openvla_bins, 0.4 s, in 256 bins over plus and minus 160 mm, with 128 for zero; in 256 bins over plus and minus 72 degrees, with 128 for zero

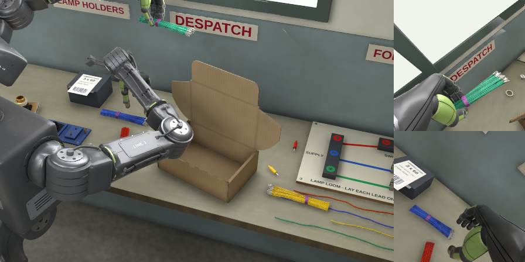R -211 -106 1662, -1 80 60, 31 -57 76, 50, tips 15 14 124, 21 80 125, 4 80 125, -12 80 122, -27 82 110. L -127 -340 1559, 17 83 54, -57 53 -63, 19, tips 16 -29 124, 21 -64 125, 4 -62 125, -12 -61 122, -28 -60 109. Base. Camera 1114, 0 -76 -64

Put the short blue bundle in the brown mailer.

96 126 172 132 131 128 133 128 128 128 128 128 128 128 128 128 128 128 128 128 128 128 127 128 128 128 128 128 11 126 129 128 128 128 128 128 128 128 128 128 128 128 128 128 128 128 128
